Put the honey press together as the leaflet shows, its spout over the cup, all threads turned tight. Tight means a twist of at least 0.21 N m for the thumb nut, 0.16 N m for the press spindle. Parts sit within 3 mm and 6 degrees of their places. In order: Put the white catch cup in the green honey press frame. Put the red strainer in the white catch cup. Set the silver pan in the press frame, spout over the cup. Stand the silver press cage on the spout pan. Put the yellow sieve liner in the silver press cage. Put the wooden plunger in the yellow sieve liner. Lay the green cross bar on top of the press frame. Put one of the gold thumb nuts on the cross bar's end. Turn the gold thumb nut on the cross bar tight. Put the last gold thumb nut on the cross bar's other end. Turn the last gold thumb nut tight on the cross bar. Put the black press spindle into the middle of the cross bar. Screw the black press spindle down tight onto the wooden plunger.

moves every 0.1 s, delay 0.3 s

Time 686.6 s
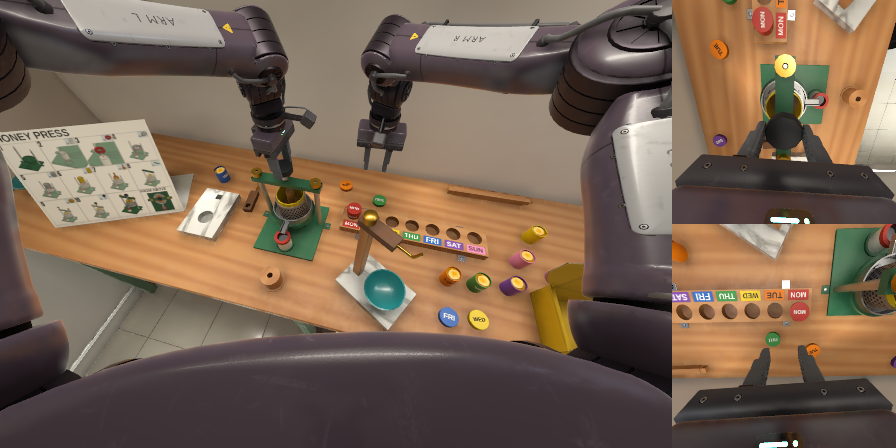C557 R526610369500600500401500516039e568524308 L464604360500600500452500412050e427510296

hold
hold
L500499498500500500510
L500499498500500500508
hold
hold
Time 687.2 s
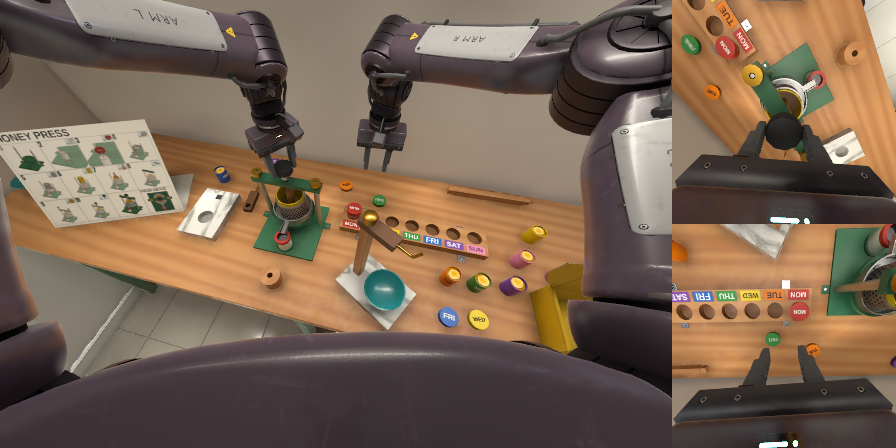C557 R526610369500600500401500516039e567524308 L464604360500600500423500436050e428508294

hold
hold
L499500499500496500500
L499500499500478500500
L500499499500459500500
L500499498500450500500
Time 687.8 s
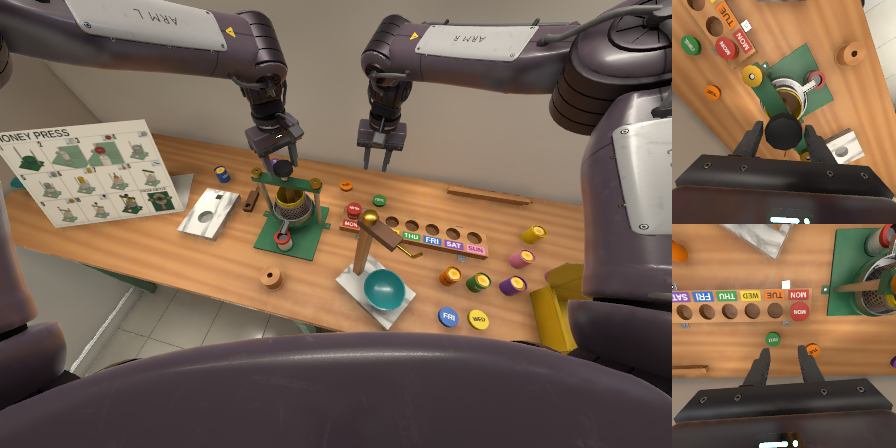C557 R526610369500600500401500516039e567524308 L464604360500600500424500435058e428508295

L500500498500449500500
L500500499500449500500
L500499499500449500500
L500499498501449500500
L500500498501449500500e499508504
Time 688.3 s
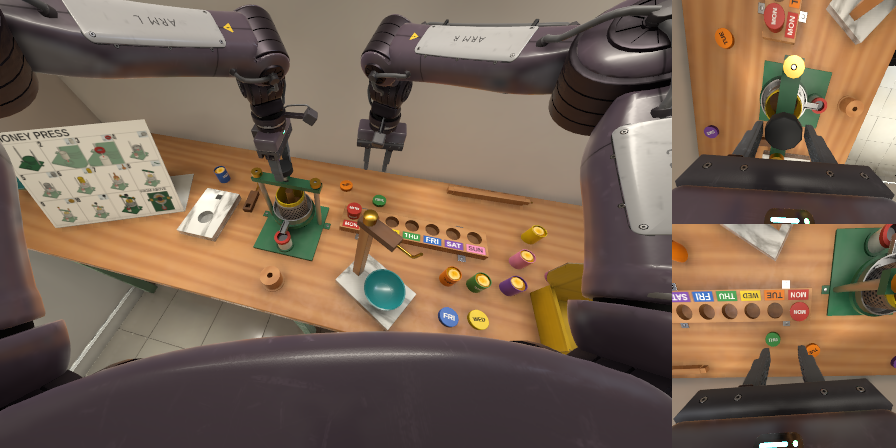C557 R526610369500600500401500516039e568524308 L464604360500600500504500400058e425514297

L500500498500449500500
L500499498500449500500e504503503
L500499498500449500500e504501502
L500499498500449500500e505501502
L500500499500449500500e505501501
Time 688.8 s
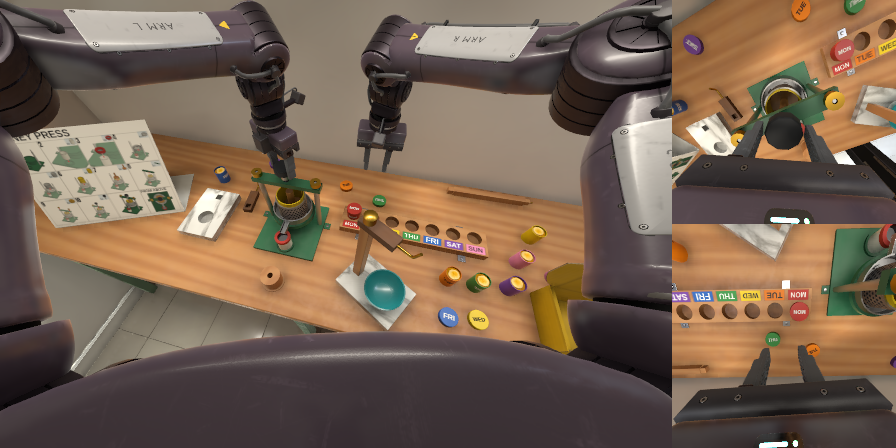C557 R526611369500600500401500516039e568524308 L464605360500600500585500448058e422518299

L500499499501449500500e504502502
L500499498501449500500e504501502
L500500498500449500500e504502502
L500499498500449500500e505502503
L500499498500448500500e504503503
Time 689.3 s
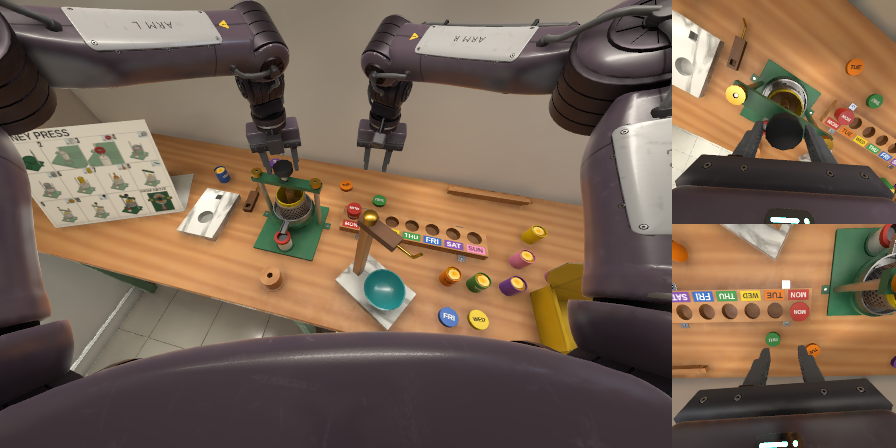C557 R526610369500600500401500516039e568524308 L464604360500600500591500542058e422517298

L500499499500449500500e504503502
L500500499500449500500e505502502
L500499498500449500500e504502502
L500499498500449500500e504501502
L500500498500449500500e504502502
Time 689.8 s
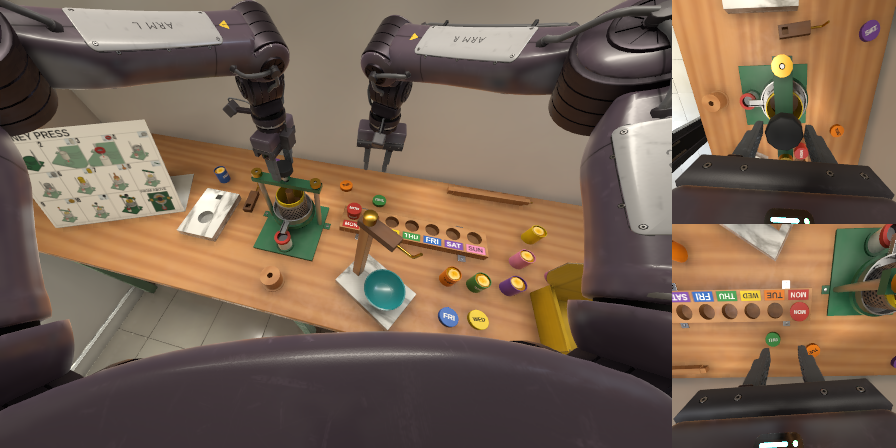C557 R526611369500600500401500516039e568524308 L464604360500600500516500599058e423518298

L500499498500449500500e504502502
L500499498500449500500e504502502
L500499499500448500500e504502502
L500500499500448500500e504502502
L500500498500453500500e503503502
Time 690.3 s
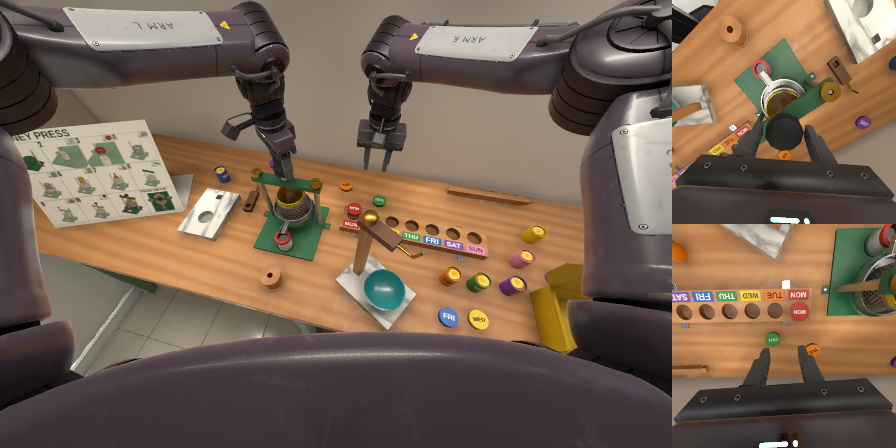C557 R526611369500600500401500516039e567524308 L464604360500600500427500568058e423518298

L500499498500471500500
hold
hold
L500500498501500500460
L500500498501500500460
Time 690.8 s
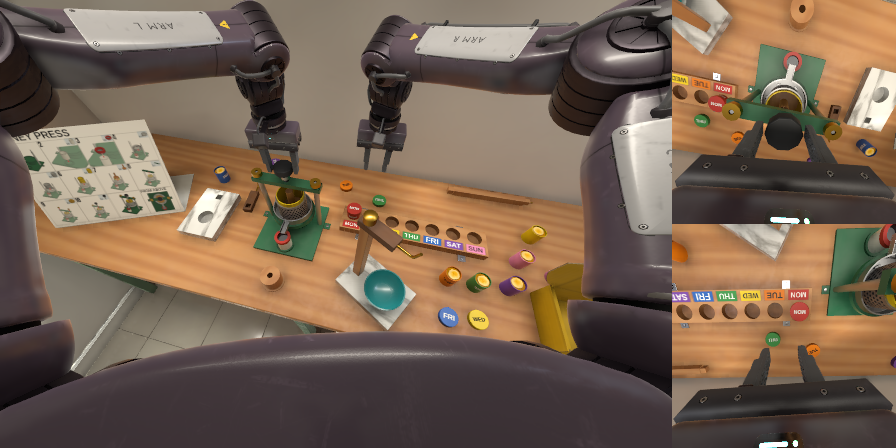C557 R526611369500600500401500516039e568524308 L464604360500600500400500509058e423518299

L499499499500500500460
hold
L500500498
L500500498500500500490
L500500498500504500490
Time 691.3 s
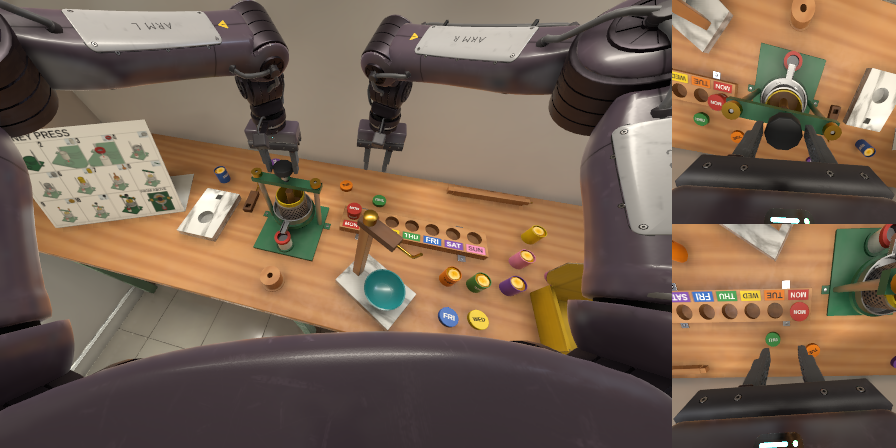C557 R526611369500600500401500516039e568524308 L464604360500600500400500509051e422518299

L500500498500522501490
L500500498500541501500
L500500498500550500500e510490498
L500500498500551500500
L500500498500551501500
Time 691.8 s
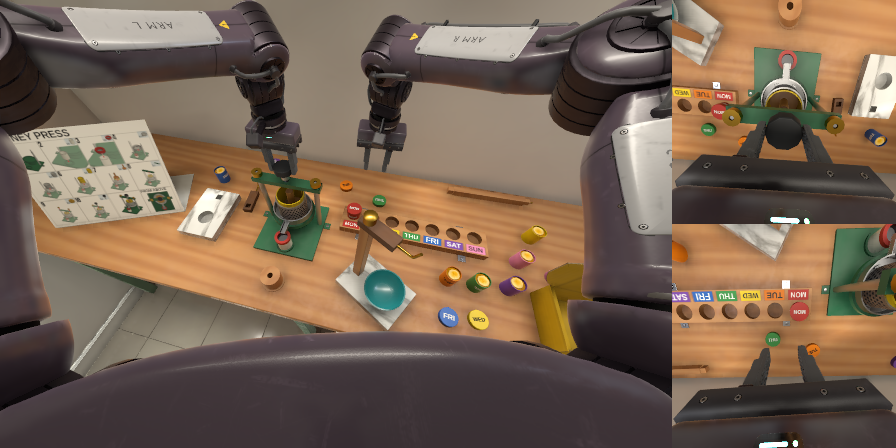C557 R526611369500600500401500516039e568524308 L464604360500600500409500540051e423517298

L500500498500551501500e506499501
L500500498500552500500e503503502
L499500498500551500500e502503502
L500500498500551500500e503503502
L500500498500551500500e503503502
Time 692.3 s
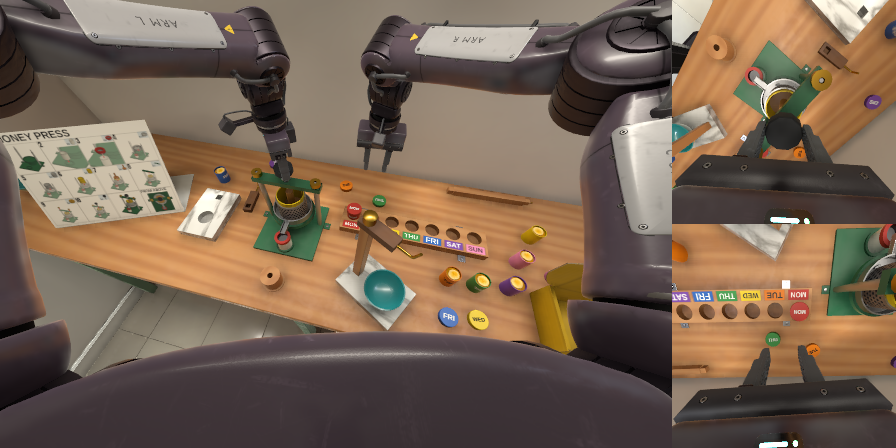C557 R526611369500600500401500516039e567524308 L464605360500600500483500599051e425513297

L500500498500552500500e503503502
L500500498500552500500e503503502
L500500498500551500500e503503503
L500500498500551500500e503503503
L500500498500551500500e503503502
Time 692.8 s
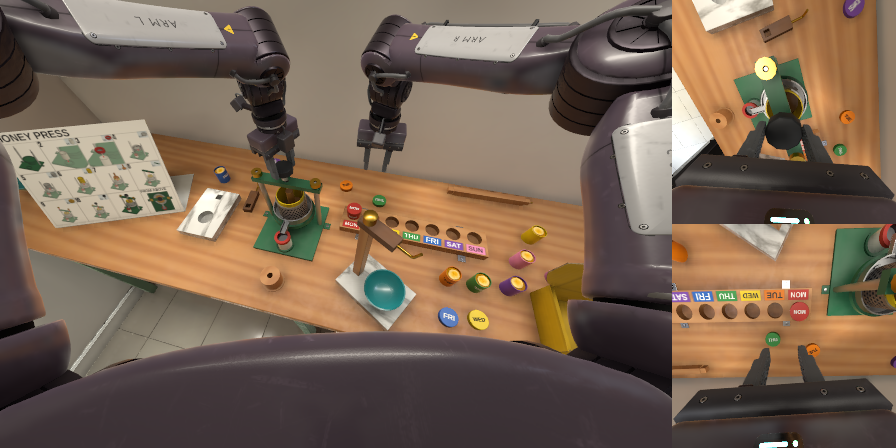C557 R526611369500600500401500516039e568524308 L464605360500600500573500568051e425513297

L500500498500552500500e504503502
L500500498500552500500e504503503
L500500498500551500500e504503503
L500500498500551500500e504503503
L500500498500552500500e504503503
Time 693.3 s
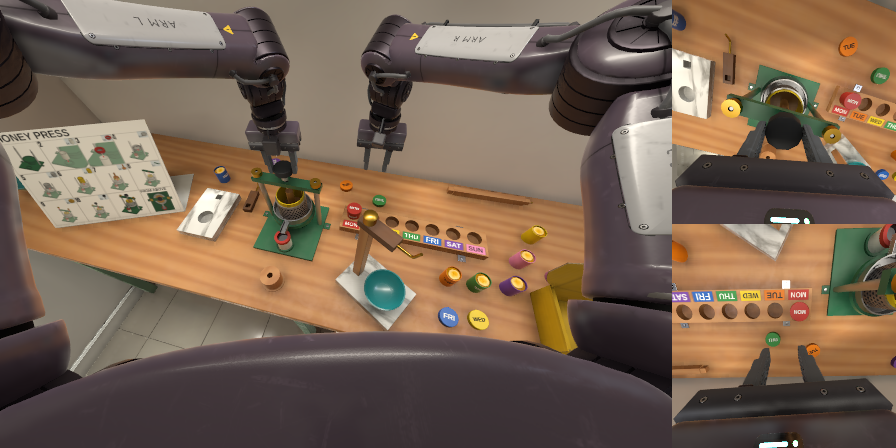C557 R526611369500600500401500516039e568524308 L464605360500600500597500477051e425513297

L500500498500552500500e504503503
L500500498500551500500e505503503
L500500498500551500500e505503503
L500500498500551500500e505501502
L500500498500552500500e505503503
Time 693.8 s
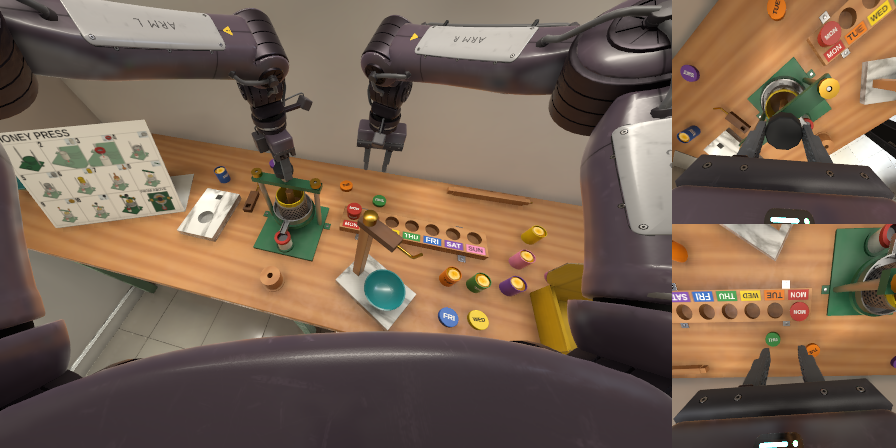C557 R526611369500600500401500516039e568524308 L464605360500600500535500406051e425513297

L500500498500552501500
L500500498500551500500
L500500498500548500500
L500500498500530500500
hold
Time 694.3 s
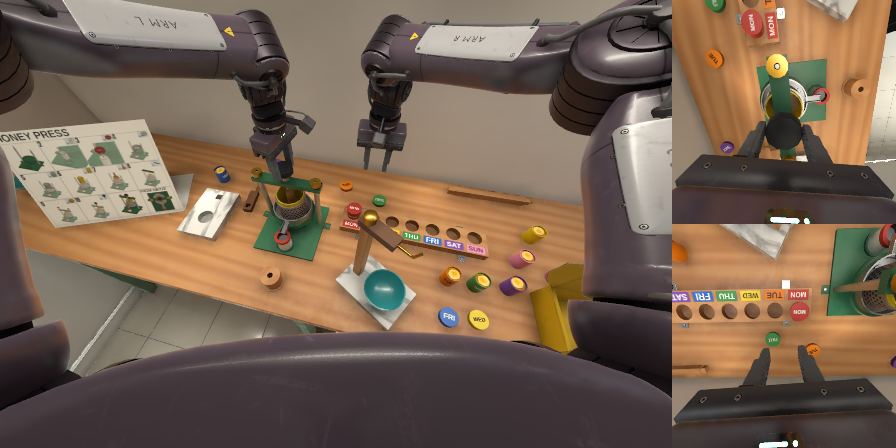C557 R526610369500600500401500516039e568523308 L464605360500600500441500419051e426511296

L500500498500501500500
hold
L500500498500500500510
L500500498500500500507
hold
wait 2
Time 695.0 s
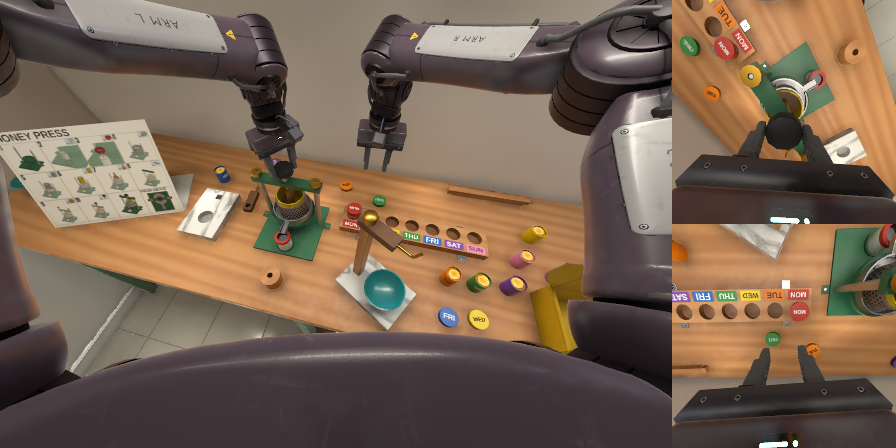C557 R526610369500600500401500516039e568524308 L464605360500600500422500437051e428509295

hold
L499499499500496500500
L499499499500478500500
L500499499500459500500
L500499498500451500500
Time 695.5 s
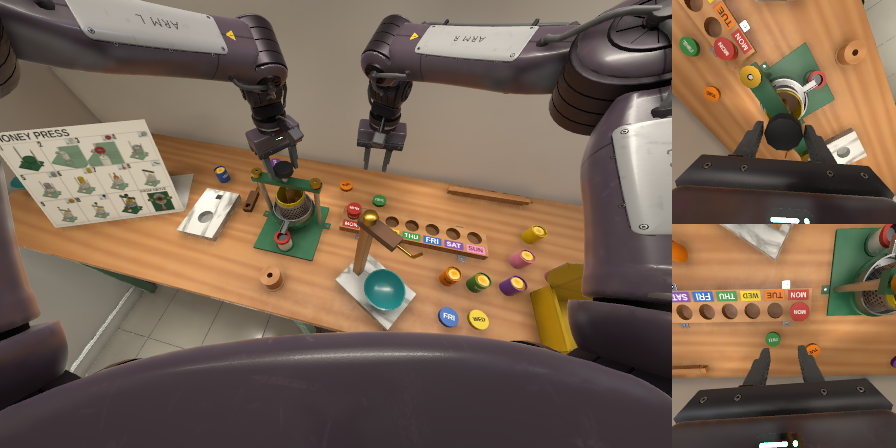C557 R526610369500600500401500516039e567524308 L464605360500600500423500437058e427509295

L500499498500449500500
L500499499500448500500
L500500498500449500500
L500500498500449500500
L500499498500449500500e502507504
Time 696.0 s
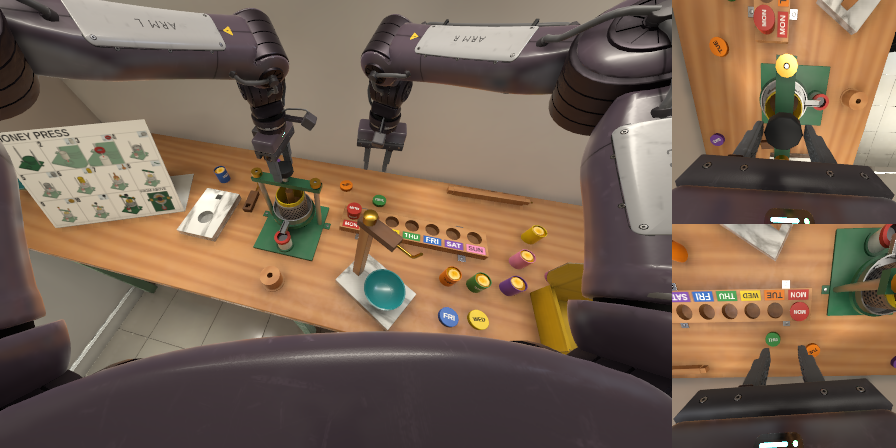C557 R526610369500600500401500516039e567524308 L464605360500600500493500400058e424516298

L500499498500449500500e504503503
L500499499501449501500e504501502
L500500499500449500500e505501502
L500500498500449500500e504502502
L500499498500449500500e504501502
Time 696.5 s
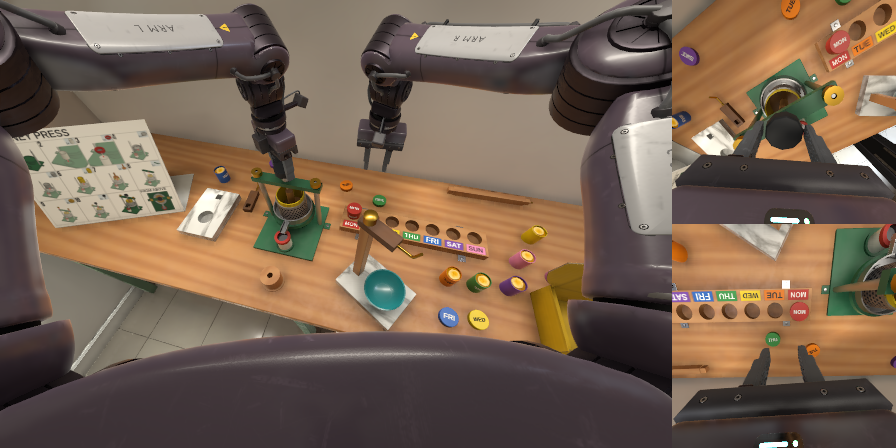C557 R526610369500600500401500516039e568523308 L464605360500600500579500438058e422518299

L500499498500449500500
L500499498500449500500e504503502
L500500498500448500500e505500501
L500499499500449500500e505501502
L500499499500449500500e505501502
